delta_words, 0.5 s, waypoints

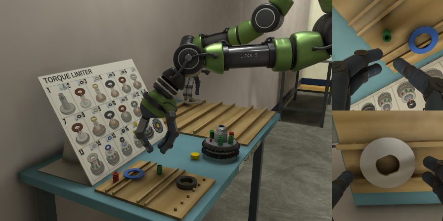R 123 336 1433, 0 100 0, -45 0 -89, 95, tips 0 -57 145, 12 56 147, -12 56 147. L -26 315 760, -6 99 10, -94 -3 -33, 14, tips 0 16 145, 12 -15 147, -12 -15 146. Base. Camera 392, 0 28 96, 100 0 0

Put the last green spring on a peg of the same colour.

R right 0t500499500i500500500m500500500 L right 7 down 16 near 18 tipnear 6 cw 5 tipright 3 close 1t500500500i500500500m500500500 B500500500
